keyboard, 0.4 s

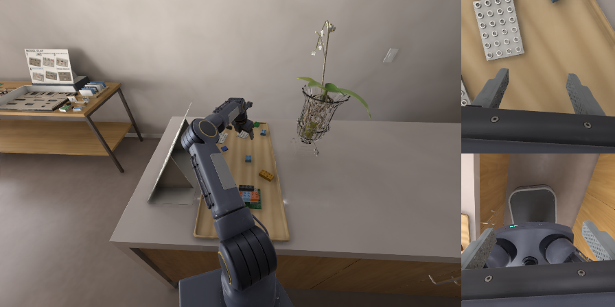R 404 232 -63, 0 100 0, 24 0 -97, 110. L 82 599 768, 26 92 28, 75 -1 -67, 73. Base. Head 76 44. Camera 678, 0 70 72, 100 0 0

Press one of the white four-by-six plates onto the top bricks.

L> d3 f11 w85 i5 q13 l4
